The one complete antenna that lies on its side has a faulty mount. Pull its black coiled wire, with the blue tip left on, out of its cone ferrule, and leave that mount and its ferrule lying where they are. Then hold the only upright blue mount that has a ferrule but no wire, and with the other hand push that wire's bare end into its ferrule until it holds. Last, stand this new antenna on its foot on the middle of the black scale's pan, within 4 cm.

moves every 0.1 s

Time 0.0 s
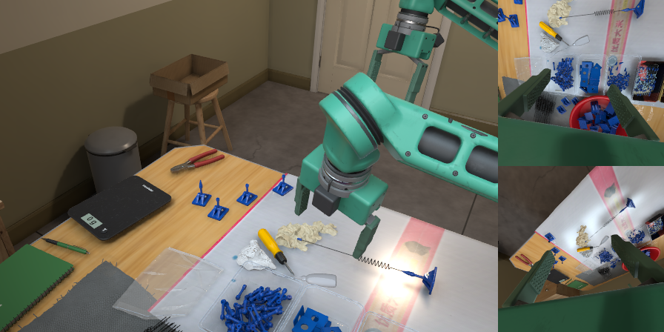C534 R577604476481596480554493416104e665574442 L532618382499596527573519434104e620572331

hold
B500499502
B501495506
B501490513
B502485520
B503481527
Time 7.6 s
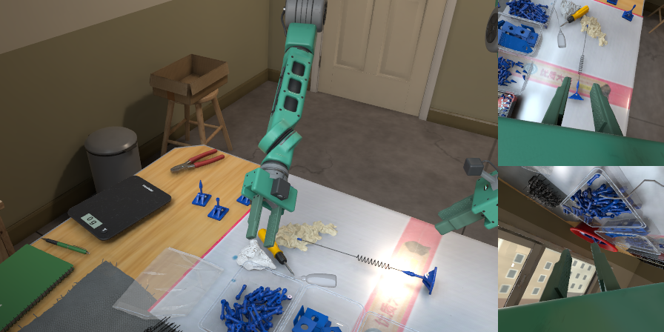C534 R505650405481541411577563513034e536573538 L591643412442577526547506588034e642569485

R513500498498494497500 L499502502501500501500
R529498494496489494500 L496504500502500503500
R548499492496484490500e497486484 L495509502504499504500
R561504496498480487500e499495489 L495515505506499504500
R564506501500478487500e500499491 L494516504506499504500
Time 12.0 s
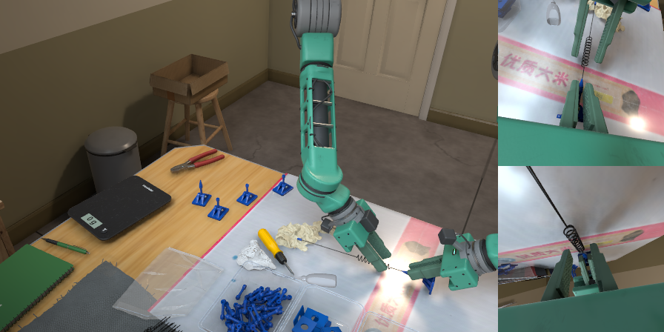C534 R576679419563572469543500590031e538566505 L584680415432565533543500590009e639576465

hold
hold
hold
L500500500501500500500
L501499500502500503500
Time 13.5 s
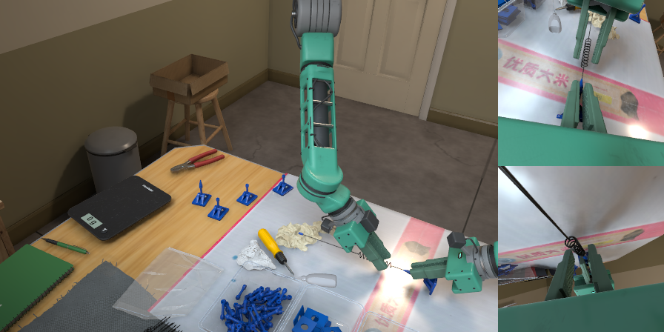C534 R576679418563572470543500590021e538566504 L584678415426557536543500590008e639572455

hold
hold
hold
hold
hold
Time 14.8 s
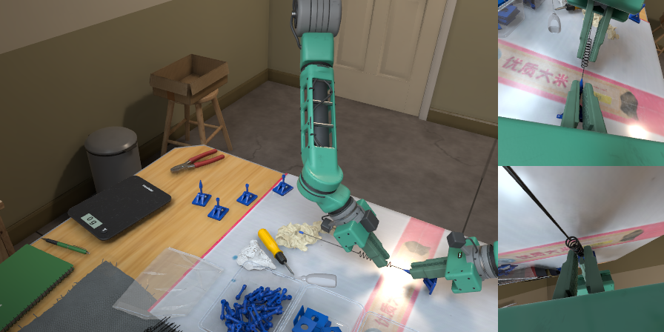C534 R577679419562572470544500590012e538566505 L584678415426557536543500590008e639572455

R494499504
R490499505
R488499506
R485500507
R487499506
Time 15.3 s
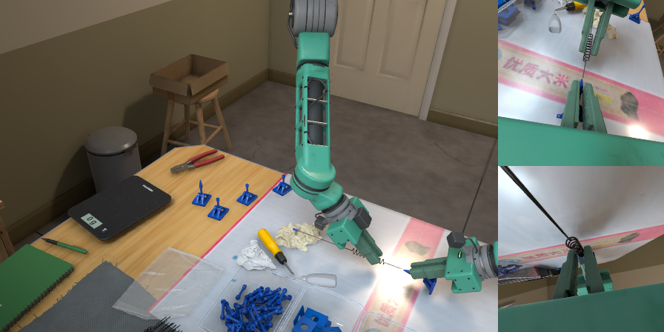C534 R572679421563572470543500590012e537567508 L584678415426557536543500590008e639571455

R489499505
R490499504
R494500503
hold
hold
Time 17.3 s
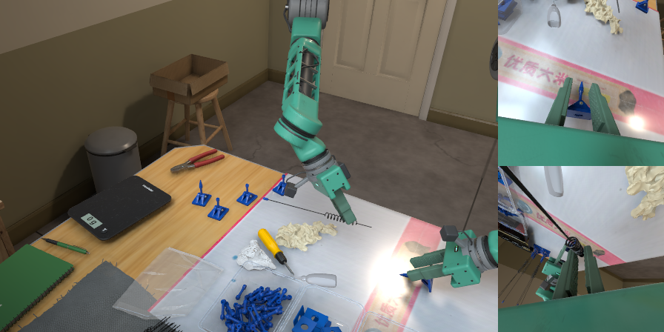C534 R556659430549582470481544588012e537570535 L584677415432566533543500590030e639577468

R490495506490486510500 L502477499
R490495506490486510500 L500474500500498500500
R489495507490486510500 L496473502500497501520
R489494506490486510500 L488477506500494501500
R489494506490486509500 L482482507500492502500
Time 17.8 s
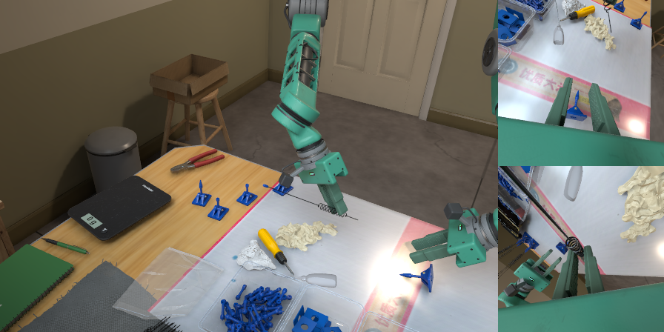C534 R551656433542584466452552570012e538571542 L582664416430566528537501593030e641580480

R489495506490486509500 L479489510501491502500
R490495507490486510500 L478494510501490502500
R490494506490486510500 L477497510500490502500
R490494506490486510500 L477499511500490502500
R490495506490486510500 L477499510500490502500
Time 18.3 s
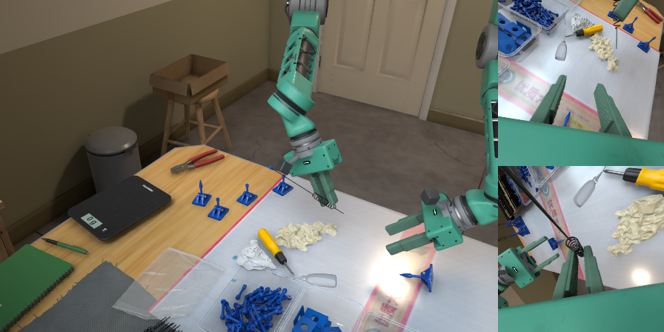C534 R545653436537584461428552545012e539572549 L570662421424563516521501598050e643581492

R490495506490486509500 L478499510500490502500
R490494506490486509500 L478499510500490502500
R490493505490486510500e502499508 L478499511500489501500e508503519
R490494506490486510500e503499513 L478499510500489501500e506502512
R490494506490486510500e502499508 L478499510500490502500e509501514
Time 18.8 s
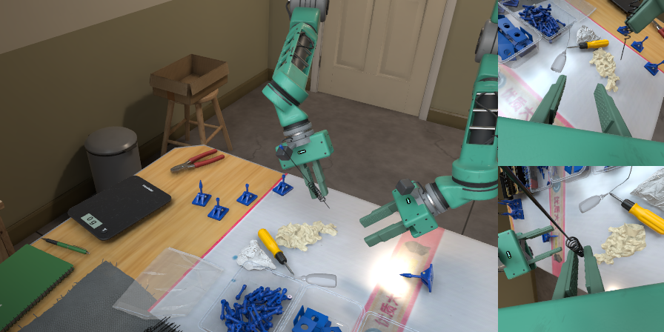C534 R540650439533583455412544516012e540572555 L559661426421562502503501600050e646582501

R490494506490486510500e504501513 L477498510500490502500e505500507
R490493505490487510500 L478499511500490502500
R491494506490486510500 L478498510499490502500
R491494506490486509500 L479499511500490502500
R490494506490486509500 L479499510500490502500
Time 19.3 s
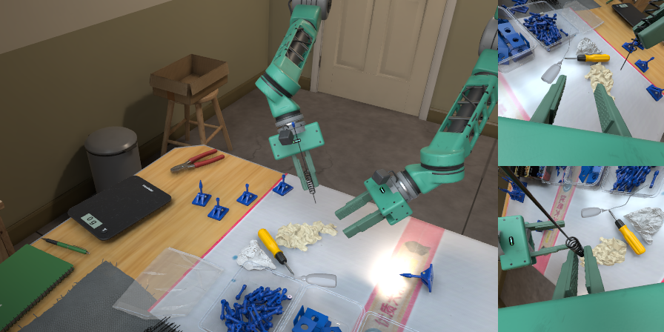C534 R535646442532580448405528486012e542572562 L547661432420559488485501599050e650581505

R490493506490486510500 L479499509500490501500
R490493505490486510500 L481499509500491501500
R491494505490486509500 L483499508500492501500
R492494505490487509500 L487500507500494501500
R493494505491488508500 L489499505500495501500
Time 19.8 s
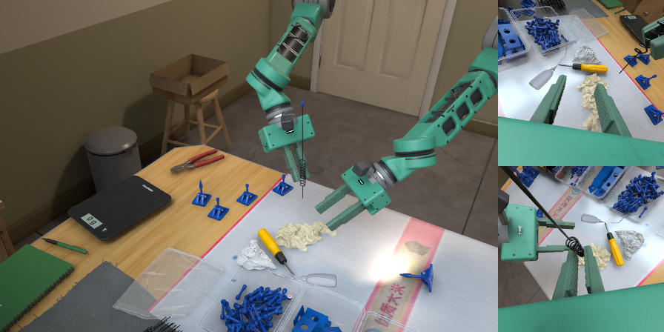C534 R530643445532575442409508460012e545572566 L539660436422558476471500596050e653580504

R494495504493491507500 L491499504500496501500
R495497503496493505500 L493499503500497501500
L496499502
hold
R500500500500500500500
hold
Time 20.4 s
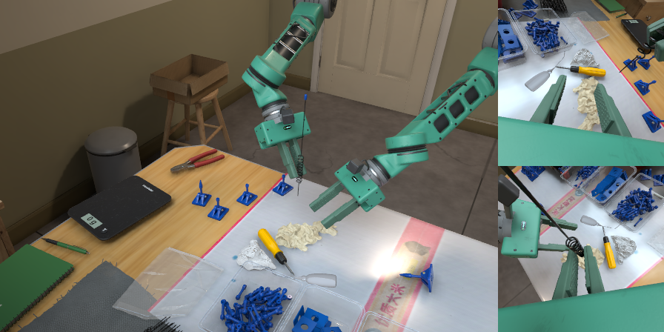C534 R529642446532574441412500452012e546572567 L536660437422557474468500595050e653580503

hold
B500499501
B498495504
B496488510
B493481515
B491474520
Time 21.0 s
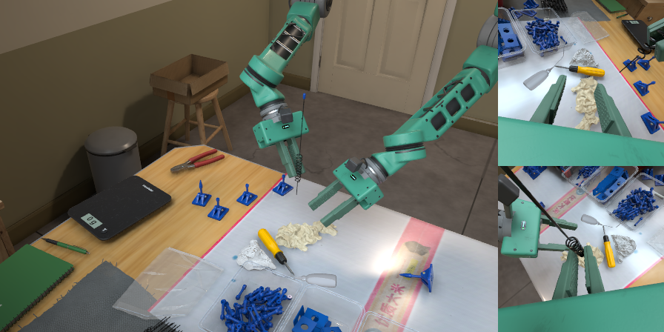C534 R528642448534574442414500450012e542572569 L535660438423557472466500594050e650580508

B490468525
B488462530
B487457534
B485452539
B484448543
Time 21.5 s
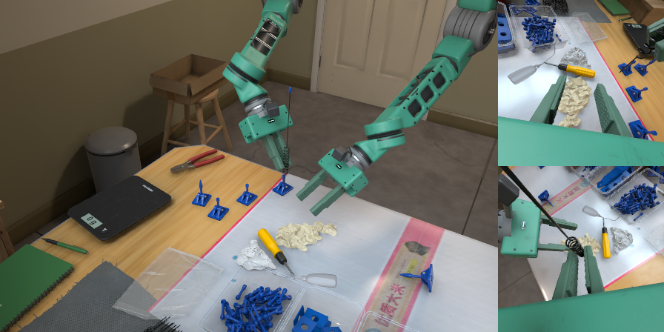C534 R521642456540574446420500440012e522572578 L530660447427557463455500589050e636580530

B483443546
R500500500 B481438549
B480435551
B480433553
B480431556
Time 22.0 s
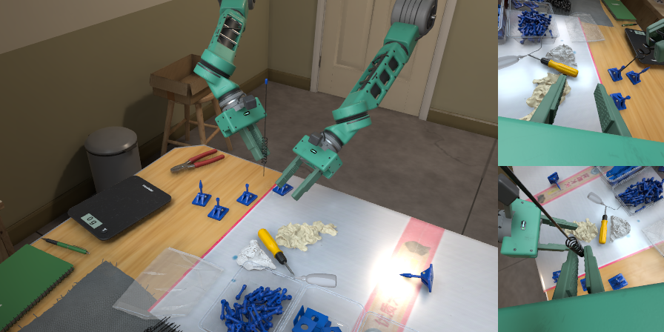C534 R509642467549574454432500427012e488572587 L519660460434557451440500580050e609580560

B480429557
B479428557
B479427558
B479428558
B479429557
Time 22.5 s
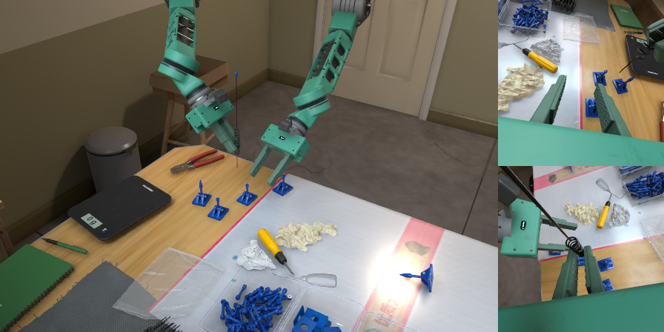C534 R494642475557574464447500415012e447572589 L505660471445557439426500567050e571580588

B479431555
B480433553
B481435552
B482438549
B483442546
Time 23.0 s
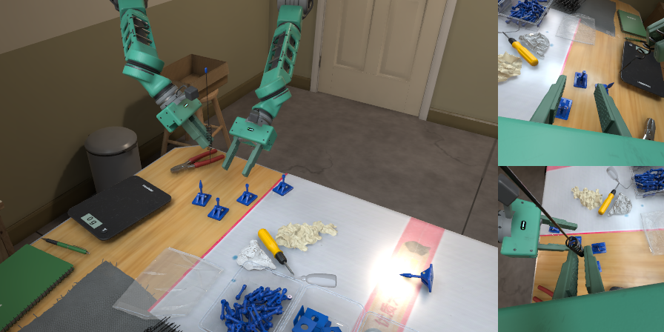C534 R478642481563574476465500406012e409572584 L489660479458557430414500551050e531580607

B484447543
B485452539
B486457534
B488462530
B490469525
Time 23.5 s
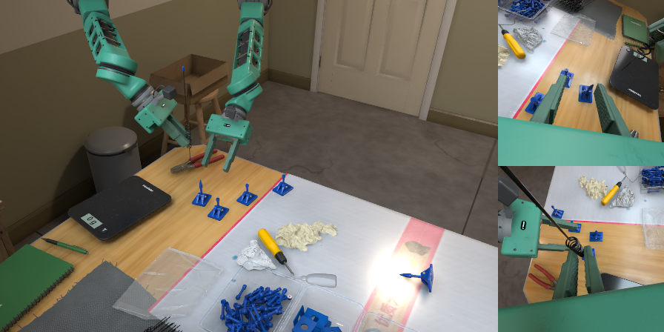C534 R464642484566574486479500402012e384572576 L476660483469557424407500537050e501580615

B491474521
B493481516
B496487511
B498494505
hold
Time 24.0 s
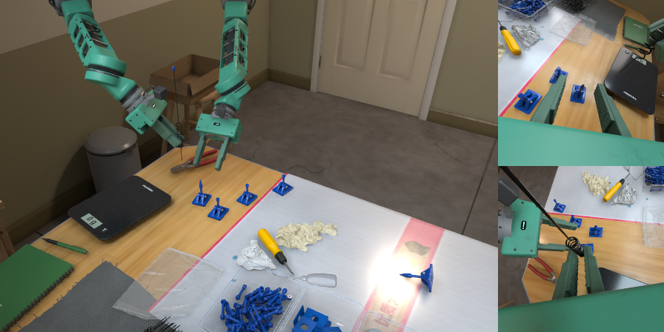C534 R459642484567574490485500401012e375572572 L471660484473557422405500532050e490580617

hold
hold
hold
hold
hold
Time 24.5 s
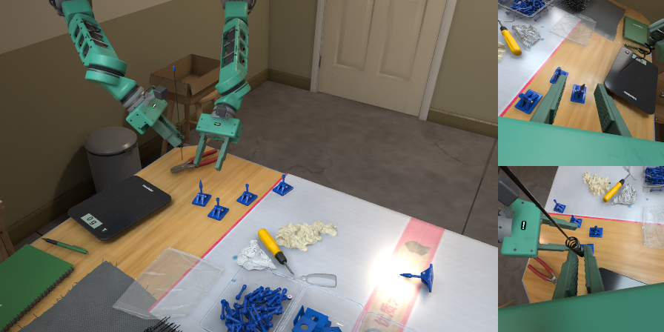C534 R460642484567574490485500401012e375572572 L472660484473557422405500532050e490580617

R505505499 L496510498500500500492
R510511498 L492521495
R513515497 L491529494
R514515497 L492529493
R513516498 L494528495
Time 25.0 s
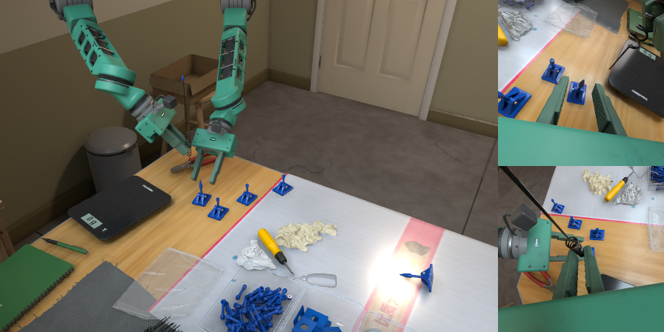C534 R465648483566574490485500401012e376574568 L468672482473557422405500532042e490582610

R512515498 L496523495
R510512498 L498519496
R508509499 L499515497
R505504499 L500509498
hold
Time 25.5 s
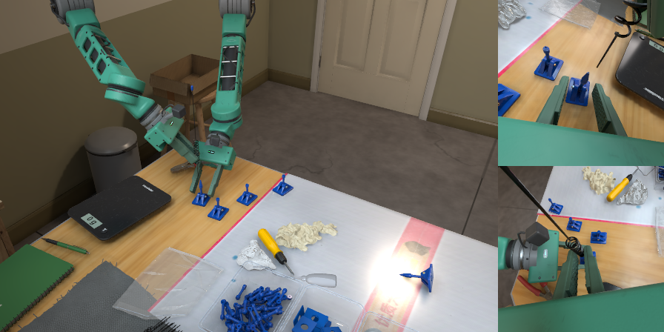C534 R469653482567574490485500401012e378575564 L467679480473557422405500532042e489584603

R500500500
L500501501501499500460
L500500500500499500460
L500500500500500500460
hold
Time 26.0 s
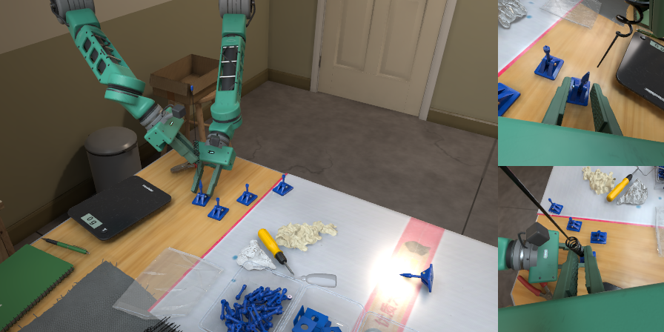C534 R469653482567574490485500401012e378575564 L467679480474557422405500532030e489583603

L500500500500500500466
hold
hold
hold
hold
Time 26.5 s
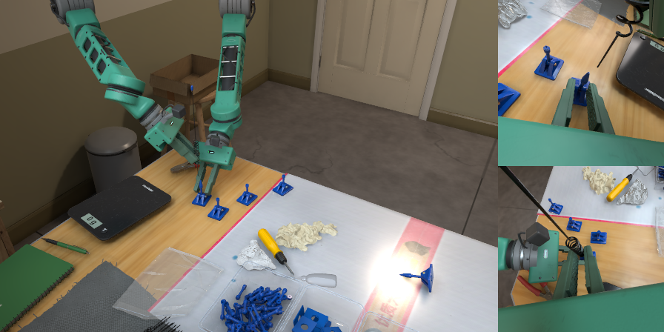C534 R469653482567574490485500401012e378575564 L467679480474557422405500532021e489583603

hold
hold
L500501500
L500502500
hold
hold
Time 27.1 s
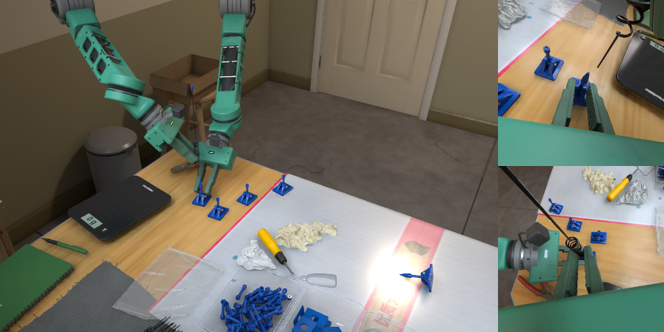C534 R469653482567574490485500401012e378575564 L467679480474557422405500532021e489583602

R502505499
R504509499499500499500
R504508499
hold
hold
hold
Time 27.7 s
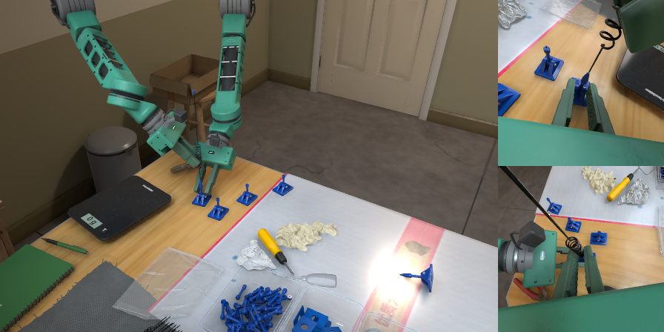C534 R470656482567573489485499401012e379576563 L467679480474557422405500532021e489584602

hold
R500500500
R500501500
hold
R500501500
R500501500
R500502500
R500503500
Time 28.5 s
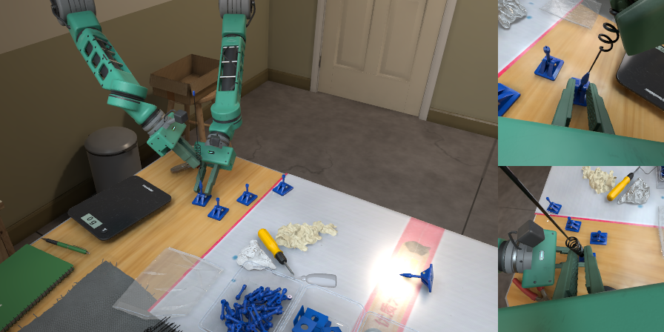C534 R470656482567573489485499401012e379576562 L467679480474557422405500532021e489584602

R500504500
R500505500
hold
R499502501
hold
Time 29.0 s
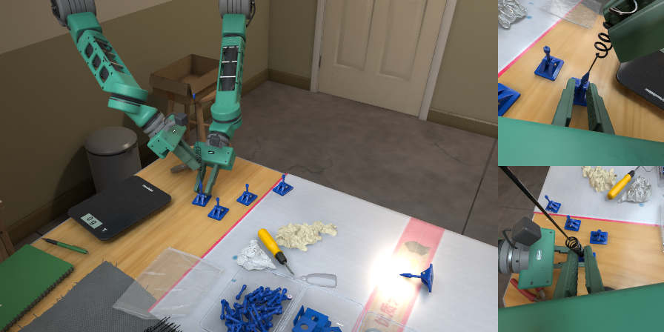C534 R470658482567573489485499401012e379576562 L467679480474557422405500532021e489584602

hold
R500500500
hold
R500502500
R500503500
R499504501
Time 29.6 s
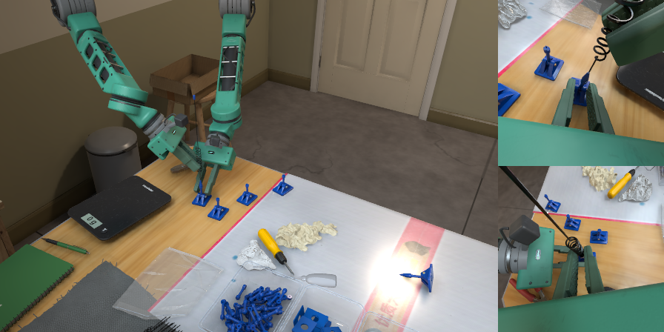C534 R470659482567573489484500401012e379576562 L467679480474557422405500532021e489584602

R499505501500500501500
R498507502
R498509503500499502500
R497511505
R497513505500500503500
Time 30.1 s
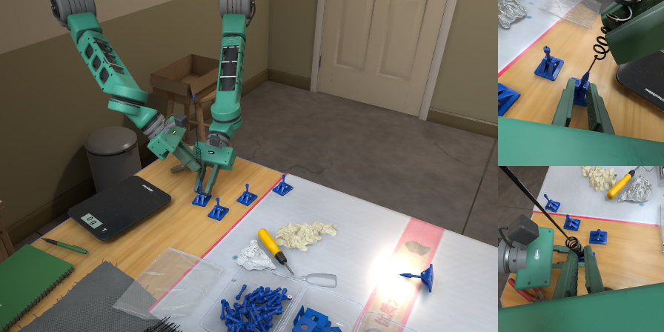C534 R470659482567573489485499401012e379576562 L467679480474557422405500532021e489583602

R496516506501500503500
R496518508
R495520509
R495522510501500504500
hold
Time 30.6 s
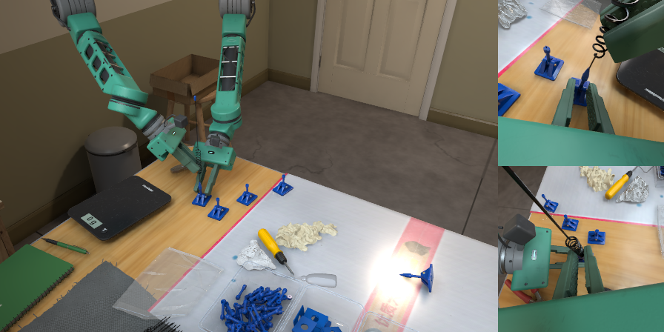C534 R470659481567573487484497401012e379576562 L467679480474557422405500532021e489583603

hold
R495520512503499504500
hold
hold
R496516511503499503500
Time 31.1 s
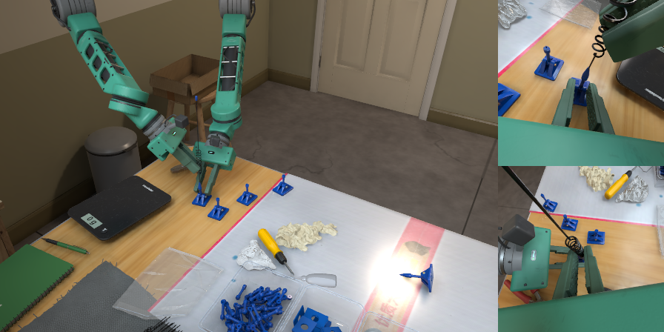C534 R470659481567574487484497401012e379576562 L467679480474557422405500532021e489584603

R497512510503499502500
R498508508502499501500
R499505506502499501500
R499502503
R500500501501500501500
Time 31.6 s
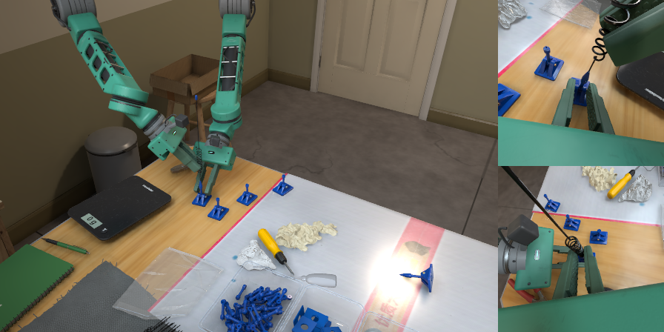C534 R471659482567573489485499401012e379576562 L467679480474557422405500532021e489584602

R500498501500500500500
R500497500
hold
R500496499
hold
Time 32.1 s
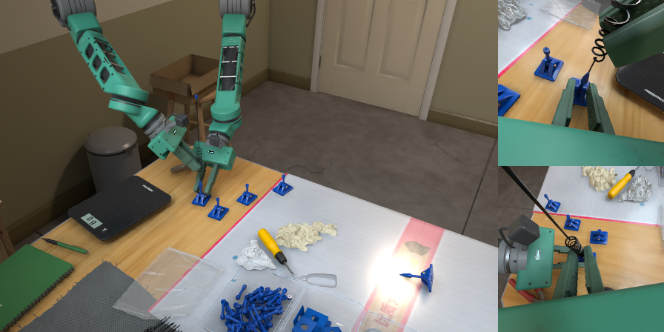C534 R471659482567573489485499401012e379576562 L467679479474557422405500532021e489584602

hold
hold
R500500500
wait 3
R500500500
hold
hold
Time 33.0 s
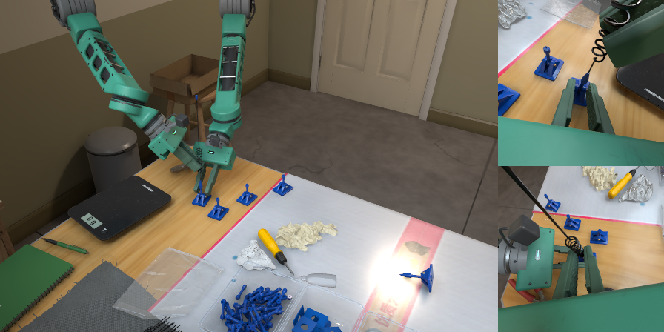C534 R471659482567573489485499401012e379576562 L467679480474557422405500532021e489584602

hold
hold
R500499500500500500520
hold
hold
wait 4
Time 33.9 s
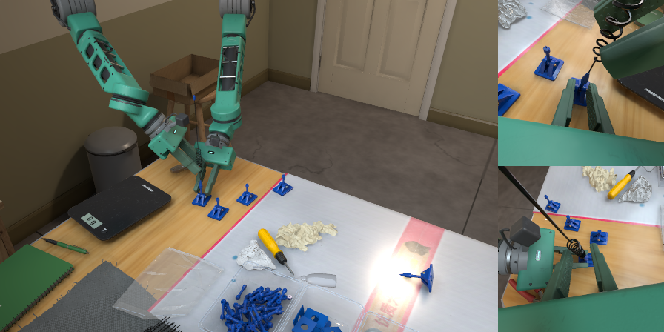C534 R471658482567573489485499401032e379576562 L467679480474557422405500532021e489584602

hold
hold
hold
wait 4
R493497501
R479492503
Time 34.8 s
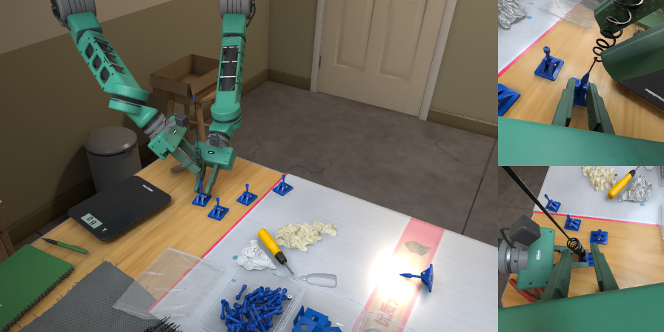C534 R471659482567573489485499401032e379576562 L467679480474557422405500532021e489584602

R464488501500502500500
R454487496500505500500
R450487489500510500500 L499495501
R450488481500513500500 L498482501
R450488476500516500500 L491469499500504500500
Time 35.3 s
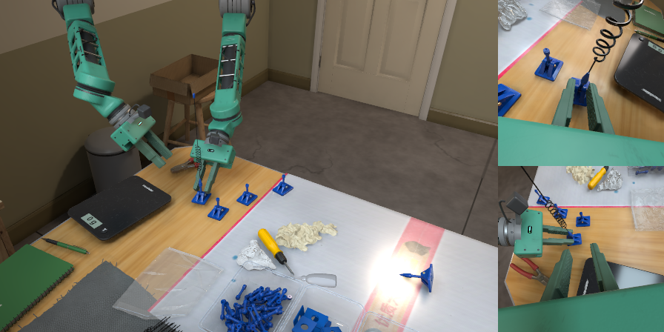C534 R448652478565573481473499404032e377573574 L467676480474557422405500532021e490583604

R450489473500516500500 L480463496500508500500
R449489473500517501500 L468470494500513500500
R449489472500517501500 L459483493500516500500
R449488472500517500500 L455494494500518501500
R449489473500516500500 L454498494500518501500
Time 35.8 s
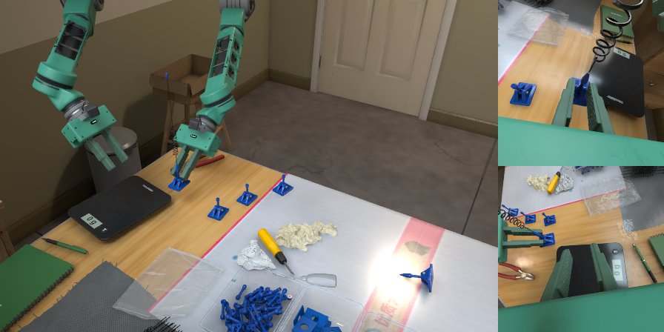C534 R422646465557573463447499415032e382572578 L450665477457557430415500552021e489582603

R448489474500517501500 L454500495500518500500
R447489474500517501500 L454500495500518500500
R450489475500516500500 L455500495500519500500
R455490477500514500500 L456500496500519500500
R463492481500512501500 L461504497501516500500
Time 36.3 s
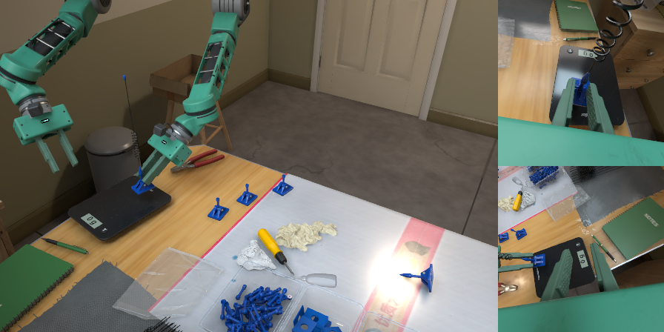C534 R398641453546573450427500432032e387572574 L429665475439557445434500575021e485580587

R472494486500509501500 L469513498501513501500
R483497492500506500500 L480519499500509501500
R493498496500503500500 L491521499500504500500
L498519500
L501515501
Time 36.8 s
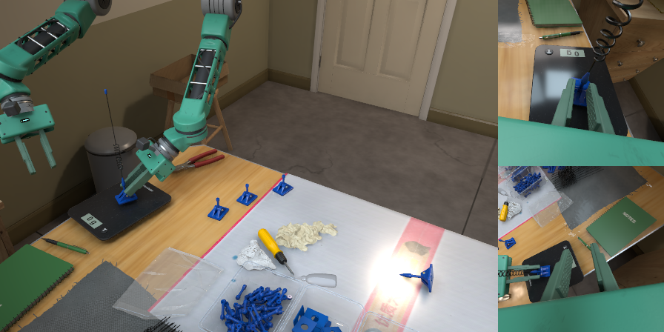C534 R388638448540574445419499441032e387572572 L418673474430557457447499585021e480575570

L501509500
hold
hold
hold
L500500500500500500500
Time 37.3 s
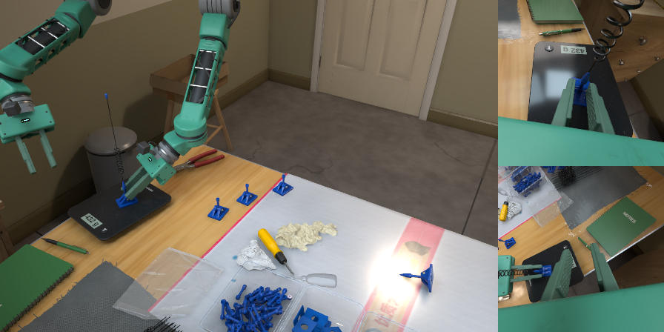C534 R388638448540574445419499441032e387572572 L418675473430557456447500585021e479573567

hold
hold
R499500500
L500500500500500500525
hold
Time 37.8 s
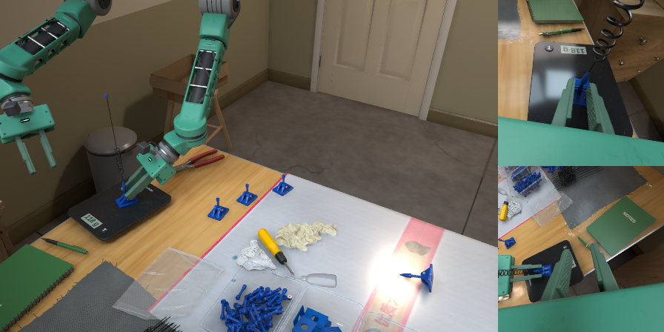C534 R388638448540574445419499441032e387572572 L418675473430557456447500585021e479573567

hold
hold
hold
L500500500
hold
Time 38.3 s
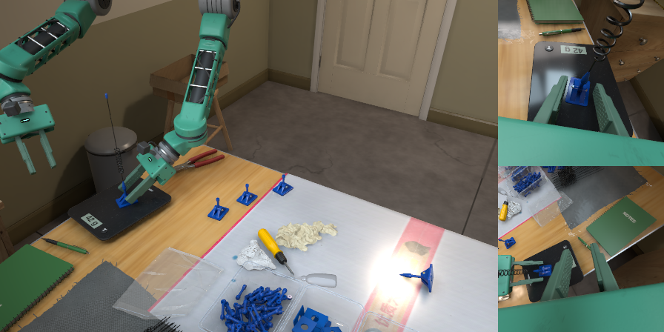C534 R388638448540574445419499441032e387572572 L418675473430557456447500585046e479573567

hold
hold
hold
hold
hold
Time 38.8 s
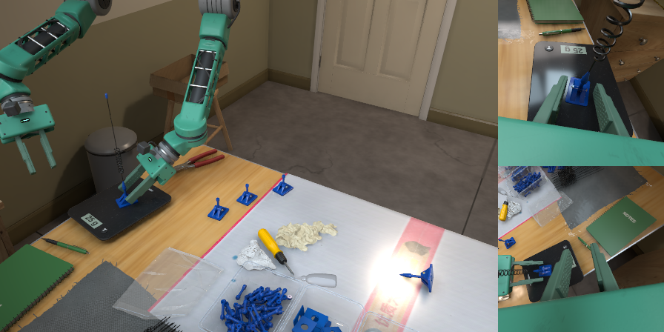C534 R388638448540574445419499441032e387572572 L418675474430557456447500585046e479573567

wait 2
L501499501
L508495506
L519490512
L529481519
L533470522
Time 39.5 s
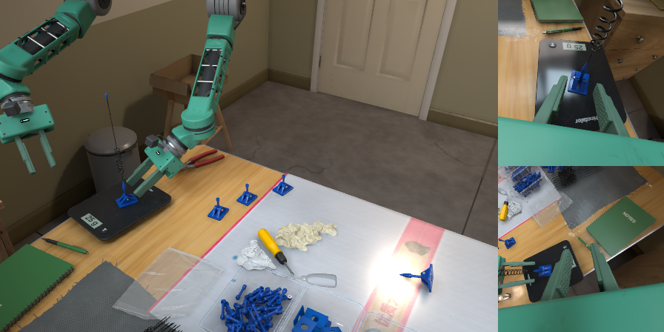C534 R388638448540574445419499441032e387572572 L424671478430557457447499585046e484579580

L532463520500500500500
L530463518
L523468513e507504533
L517476510e504503523
R500500500 L509486506e502501512
